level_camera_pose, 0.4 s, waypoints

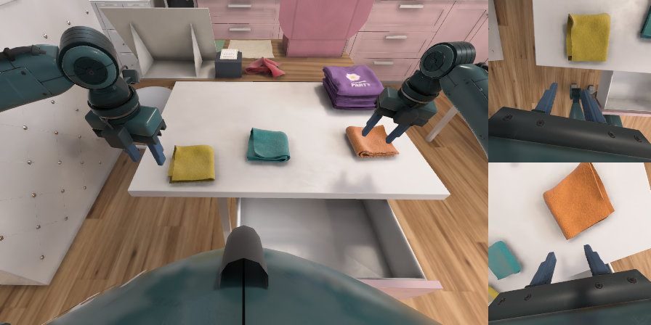R 360 382 434, -11 99 11, 95 13 -30, 54. L -202 329 303, 0 100 8, 99 1 -17, 46. Base. Head 0 49. Camera 1289, 0 75 66, 100 0 0
R590595359489599511595513470054 L449582326500600508599501483046 B500500500 E500500

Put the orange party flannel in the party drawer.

R589605376523597500597477499054
